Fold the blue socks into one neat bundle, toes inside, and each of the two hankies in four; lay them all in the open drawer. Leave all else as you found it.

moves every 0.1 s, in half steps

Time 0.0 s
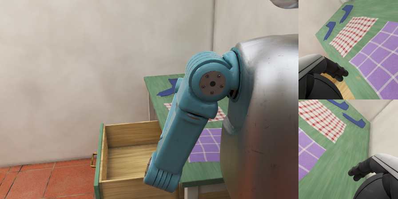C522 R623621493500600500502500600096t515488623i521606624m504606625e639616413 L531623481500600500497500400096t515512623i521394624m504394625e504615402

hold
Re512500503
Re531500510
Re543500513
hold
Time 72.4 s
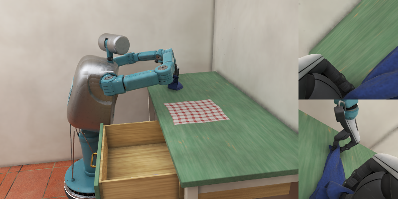C522 R534640702502600506543494590000t516540625i521555626m505555625e515607606 L541659754500600500402500483002t516470624i521452625m508453625e454623785

R531500576507462495500
R523512577506462497500e493522578
R519524577508464499500e486526579
R513542572508466497500
R508558563506470497500
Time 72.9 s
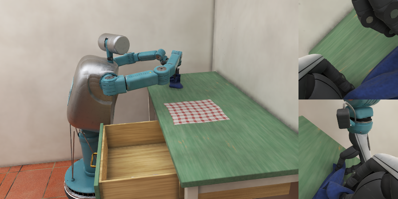C522 R540646724501599513508487599000t516540625i521555626m505555625e513614627 L541659754500600500402500483002t516470624i521452625m508453625e454622785

R504558547504478498500e481526558
R502550532502484500500t503530486i498481491m500491496e483512542
R504530517502492498500t501513495i499495498m499504500e491504521
R503514508t499478502i500525503m499523503e497500508
Rt499453500i498544501m499544501e500494500
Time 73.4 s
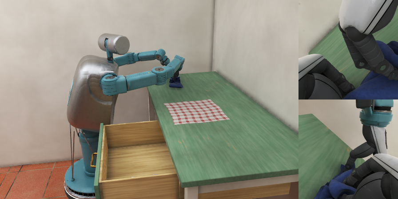C522 R540655730500599515498485599005t515540625i523559627m504562626e509618637 L541659754500600500402500483002t516470624i521452625m508453625e454623785

Rt500448498i499545498m500539500
Rt500462495i498528496m500523498
Rt501477494i498511497m500511498
Rt501486495i499502499m500505499
R502500500
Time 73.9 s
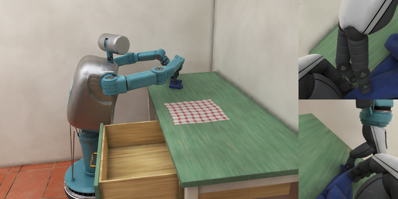C522 R540655730500599515498485599096t516482621i521603625m504603626e509617637 L541659754500600500402500483002t516470624i521452625m508453625e454623785

Rt500497499
R500500500t499501500
R500500500t499507503
Rt500509503
Rt500508503
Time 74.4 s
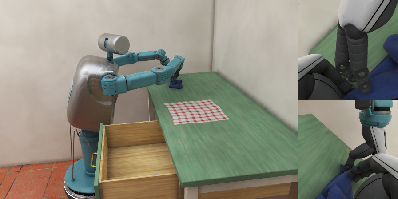C522 R540654730500599515498485599096t515488623i521603625m504603625e509617637 L541659754500600500402500483002t516470624i521452625m508453625e454623785

R502500500
R502496500
R500490500
R500474496
R503458488
